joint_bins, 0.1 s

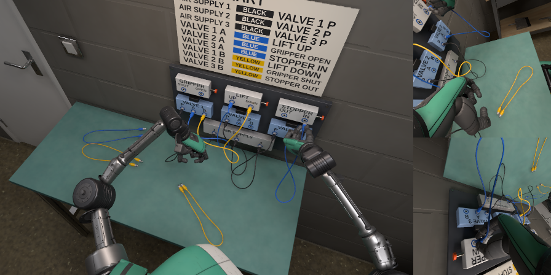R joints 122 43 -89 90 76 -52 -103, 711 -134 340, 100 -3 -4, -1 59 -81, 3, tips 15 38 124, 24 56 126, 6 56 126, -11 43 56, -22 42 51. L joints 105 48 -67 85 102 -98 -18, 531 211 220, -23 21 -95, -47 83 29, 12, tips 17 -28 106, 17 -67 108, 6 -43 74, -10 -40 66, -21 -39 60. Torso joints 181. Base. Camera 42 -32 1104, 56 20 -80, 34 -94 -1

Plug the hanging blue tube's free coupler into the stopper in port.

127 126 128 126 128 129 127 0 128 128 128 128 128 128 128 127 127 128 128 128 128 128 128 128 128 128 128 128 128 128 34 128 128 128 128 128 128 128 128 128 128 128 128 128 128 128 128 128 128 128
